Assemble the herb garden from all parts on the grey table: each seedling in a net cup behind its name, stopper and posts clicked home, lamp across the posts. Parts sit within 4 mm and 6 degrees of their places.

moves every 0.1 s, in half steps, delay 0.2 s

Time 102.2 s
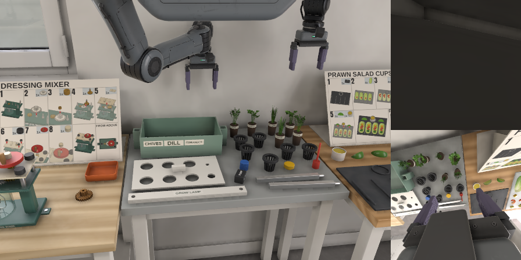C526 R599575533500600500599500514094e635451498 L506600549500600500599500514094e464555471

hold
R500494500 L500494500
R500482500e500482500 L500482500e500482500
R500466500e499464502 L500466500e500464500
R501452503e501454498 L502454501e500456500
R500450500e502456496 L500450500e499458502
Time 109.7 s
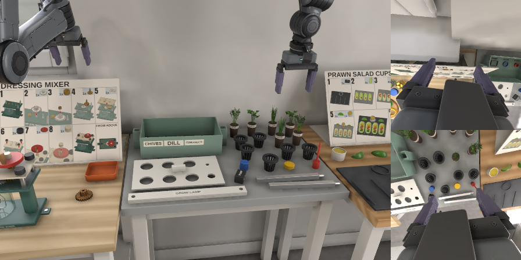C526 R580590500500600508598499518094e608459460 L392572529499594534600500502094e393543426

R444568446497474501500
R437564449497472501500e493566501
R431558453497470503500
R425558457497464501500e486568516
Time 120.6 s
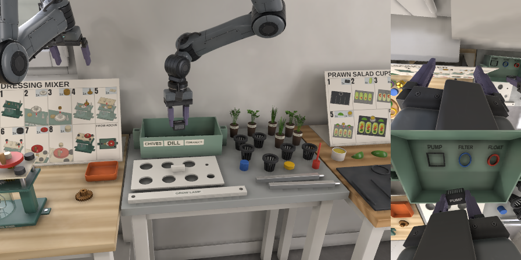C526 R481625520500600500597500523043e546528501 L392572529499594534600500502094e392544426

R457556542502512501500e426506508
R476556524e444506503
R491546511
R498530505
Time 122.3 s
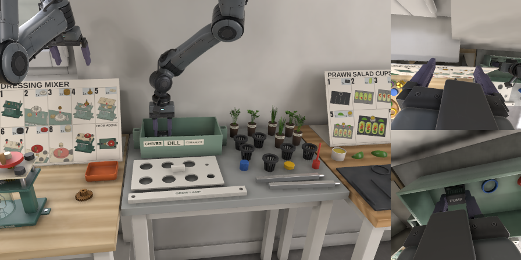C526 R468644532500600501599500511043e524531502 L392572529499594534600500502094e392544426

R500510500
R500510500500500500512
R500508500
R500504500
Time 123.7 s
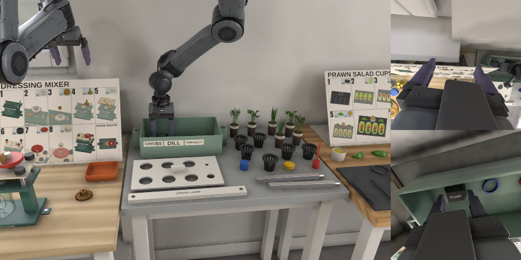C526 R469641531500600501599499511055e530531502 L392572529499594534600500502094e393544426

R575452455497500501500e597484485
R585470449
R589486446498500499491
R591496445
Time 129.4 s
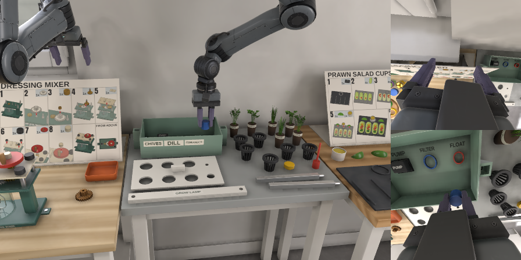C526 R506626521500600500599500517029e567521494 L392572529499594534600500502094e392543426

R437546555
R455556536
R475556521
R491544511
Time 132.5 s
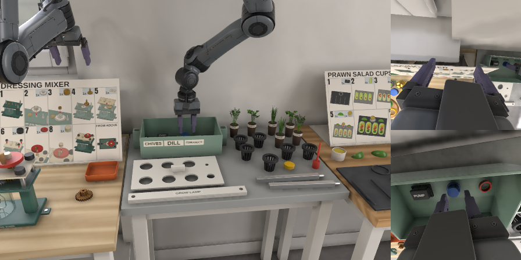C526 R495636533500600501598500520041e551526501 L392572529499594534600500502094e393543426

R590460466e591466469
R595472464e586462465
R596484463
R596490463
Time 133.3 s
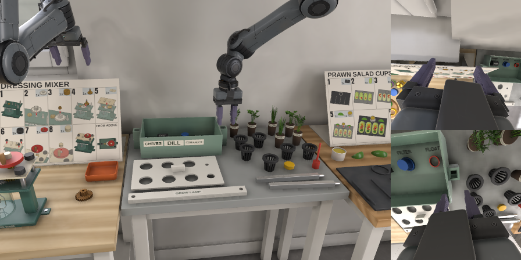C526 R535623518500600501598500520041e587509485 L392572529499594534600500502094e393544426

R597490465
R597492465
R598492463
R598490463
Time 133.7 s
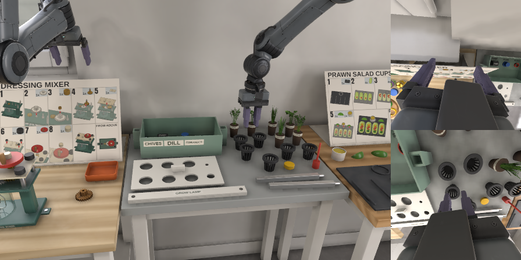C526 R556621510500600501598500520027e597498474 L392572529499594534600500502094e393544426

R597490465
R598492463
R598492463
R597494465
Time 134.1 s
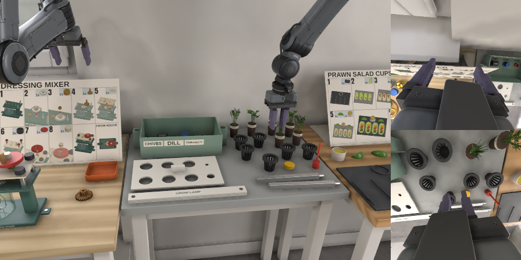C526 R578619501500600501598500520027e603487466 L392572529499594534600500502094e393544426

R597500465
R590504466
R575512471
R557520480
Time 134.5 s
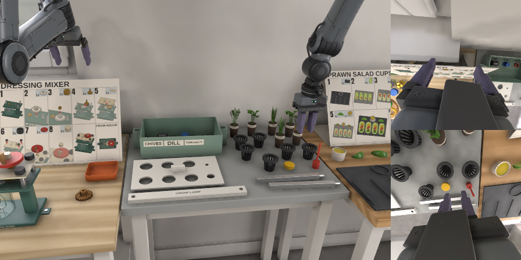C526 R599619494500600501598500520027e605481462 L392572529499594534600500502094e393544426

R534522487
R516520494498500499500e495514511
R505512498
R501504503
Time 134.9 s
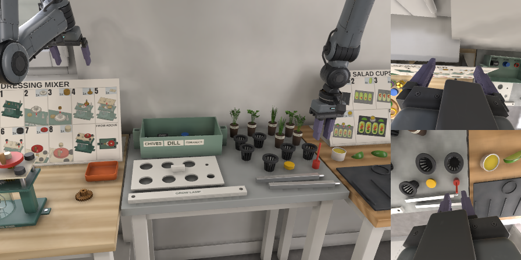C526 R608623490500600500598500520027e605483463 L392572529499594534600500502094e392544426

hold
hold
R498516504
R498532504502500501500
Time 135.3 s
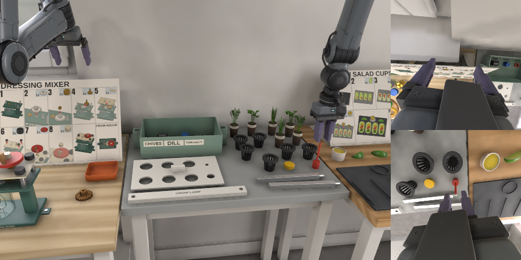C526 R608624490500600500598500520027e605484463 L392572529499594534600500502094e392544426

R497544501
R500548500
R500538500
R498524499
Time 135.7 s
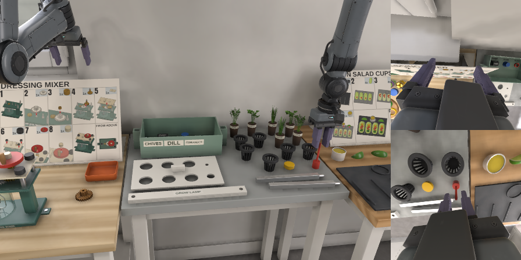C526 R608633491500600501598500520027e602492465 L392572529499594534600500502094e392544426

R501512498
hold
R502500501
R502500501500500500474
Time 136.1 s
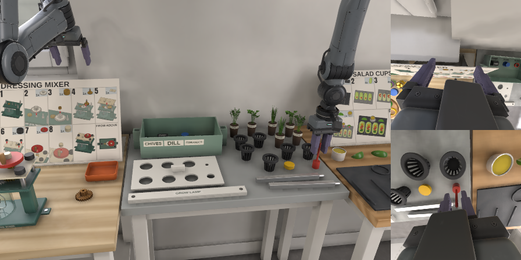C526 R608636491500600501598500520027e600495466 L392572529499594534600500502094e392544426

hold
hold
hold
hold
hold
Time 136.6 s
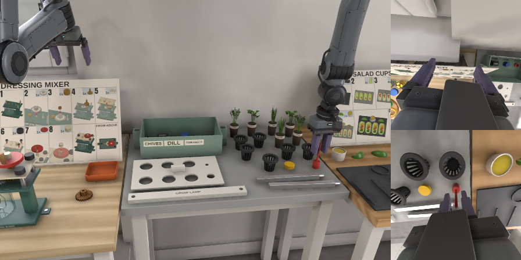C526 R608636491500600501598500520018e600495466 L392572529499594534600500502094e392544426

hold
hold
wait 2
R497482501
R491462505
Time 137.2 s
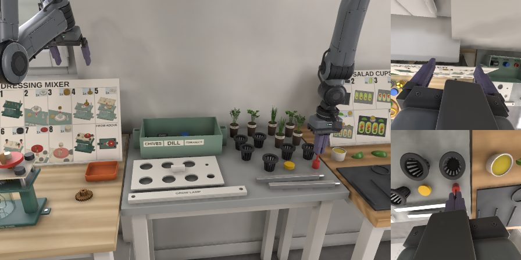C526 R608636491500600501598500520005e600495466 L392572529499594534600500502094e392544426

R474442514
R452434524
R432438533
R416450539
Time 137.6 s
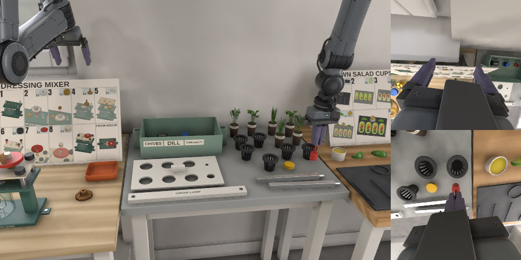C526 R602625494500600501598500520005e604486464 L392572529499594534600500502094e392544426

R408462543
R405470544
R404474546
R404478546
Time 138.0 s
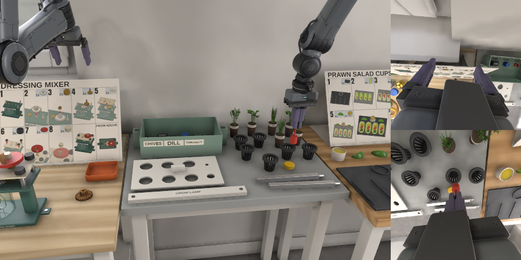C526 R583615503500600501598500520005e604484466 L392572529499594534600500502094e392544426

R404478546e482528540
R405478544
R405478544
R405480544498500499500
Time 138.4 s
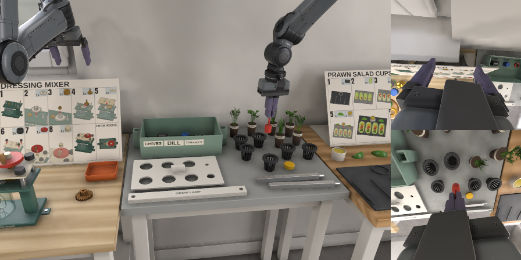C526 R561610513500600501598500520005e601489473 L392572529499594534600500502094e392543426

R404478546
R404478546
R405484544
R405494544e441538566
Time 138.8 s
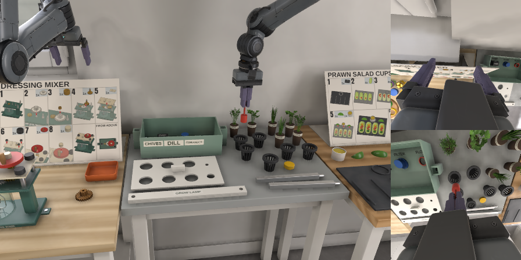C526 R540605523500600500598500520005e593499485 L392572529499594534600500502094e392543426

R407514545
R413534542
R429560531
R450578523
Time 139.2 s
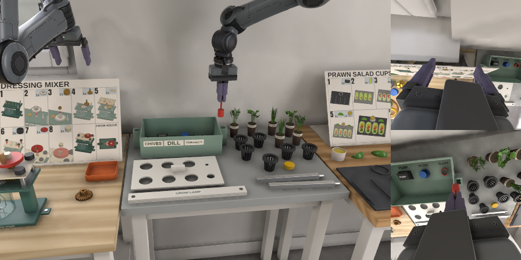C526 R520608533500600500598500520005e578508498 L392572529499594534600500502094e392544426

R473580512
R489570506
R497550501
R500530500
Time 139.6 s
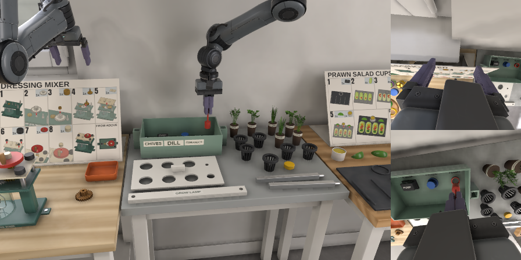C526 R512625537500600500598500520005e566517501 L392572529499594534600500502094e392544426

R502514501
R502504501
hold
hold
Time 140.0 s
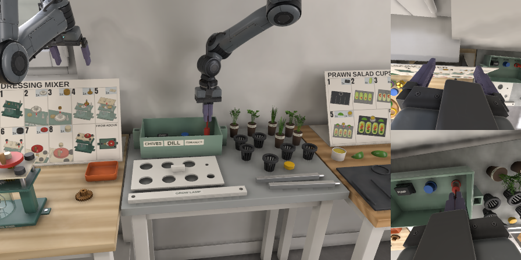C526 R512629537500600500598500520005e564519500 L392572529499594534600500502094e392544426

R500502500
R500506500
R501510498e496498505
R501512498
R502512501
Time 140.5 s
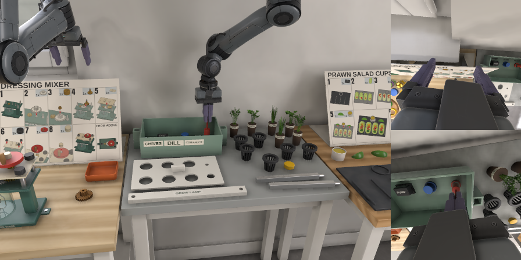C526 R512630536500600500598500520005e564519501 L392572529499594534600500502094e393544426

R501512498
R498510499
R500510500
R500510500
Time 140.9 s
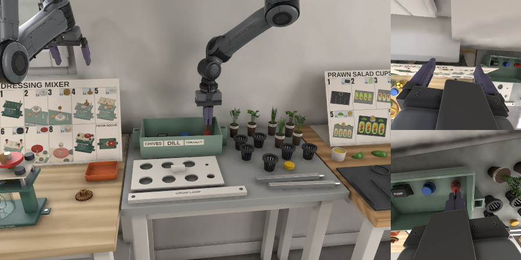C526 R512633536500600500598500520005e563520501 L392572529499594534600500502094e393543426

R500510500500500500521
R500506500
hold
hold
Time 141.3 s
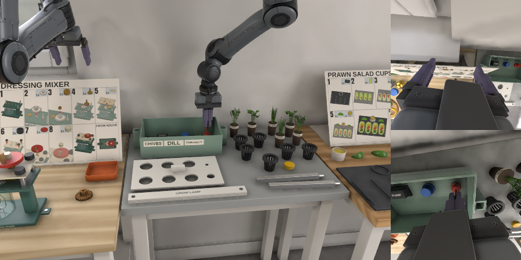C526 R512635536500600500598500520005e562520501 L392572529499594534600500502094e393543426

hold
R500502500
hold
hold
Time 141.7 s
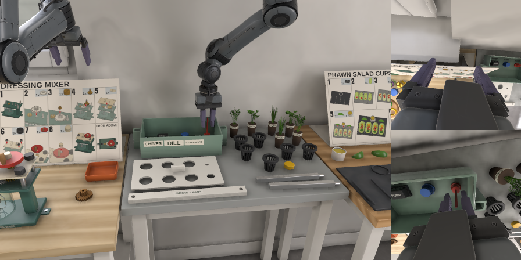C526 R513635536500600500598500520026e562520501 L392572529499594534600500502094e393543426

R498480499
R497460497
R496442489500490500500
R491434476500478500500
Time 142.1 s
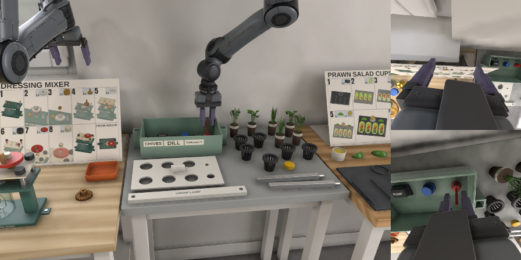C526 R512631536500600500598500520026e564519500 L392572529499594534600500502094e393543426

R486444463500470500500
R480462451498464499500
R477480445498462499500e508492502
R477492445499462502500e504496502
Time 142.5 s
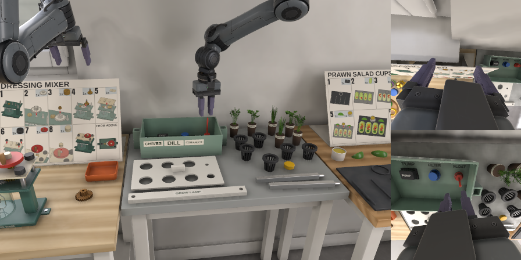C526 R509619528500600500592500540026e570515500 L392572529499594534600500502094e393543426

R479504444500462500500
R478510446500464500510
R478514448498464499500
R480518451498462499500
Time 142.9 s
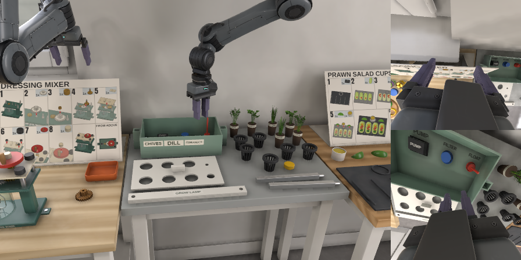C526 R504619517500600500576500564026e570515499 L392572529499594534600500502094e392544426

R480520453500462500500
R480520451500462500500
R480520453500464500500
R480520453499464502500
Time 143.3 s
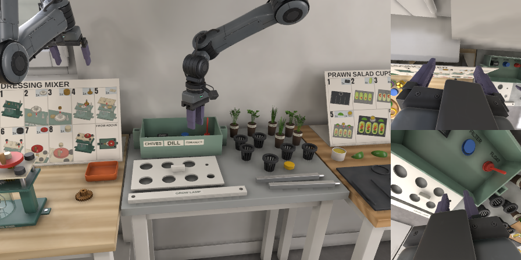C526 R499623504500600500552500586036e567518499 L392572529499594534600500502094e392544426

R482520452499462502500e485508504
R480520451500462500500e480508506
R479520451500464500500e477512503
R478522448500464500500e475516502
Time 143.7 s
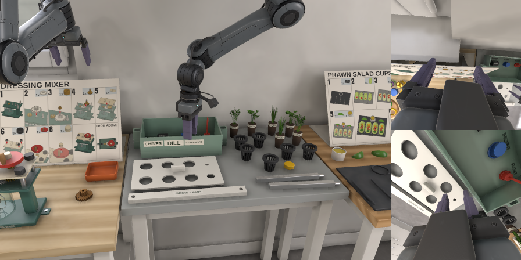C526 R495627495500600499528500596036e563521499 L392572529499594534600500502094e392544426

R480522447500464500500e473516501
R478522446500464500500e471516500
R480520451500470500500e471516500
R482518457500476500500
